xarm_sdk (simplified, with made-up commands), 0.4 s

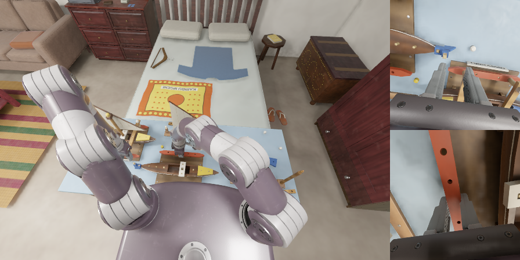R 389 121 50, 0 0 -100, -100 0 0, 23. L 294 382 161, 0 0 -100, 0 100 0, 34. Base. Head 5 57. Camera 12 9 913, 54 5 -84, 9 -100 0
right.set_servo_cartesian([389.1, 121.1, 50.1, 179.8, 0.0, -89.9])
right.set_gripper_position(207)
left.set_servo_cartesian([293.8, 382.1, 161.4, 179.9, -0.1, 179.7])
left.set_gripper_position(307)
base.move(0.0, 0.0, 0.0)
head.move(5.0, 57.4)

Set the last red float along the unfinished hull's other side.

right.set_servo_cartesian([388.8, 121.0, 39.3, 179.8, 0.1, -89.9])
right.set_gripper_position(4)
left.set_servo_cartesian([293.8, 382.2, 161.4, 179.9, -0.2, 179.8])
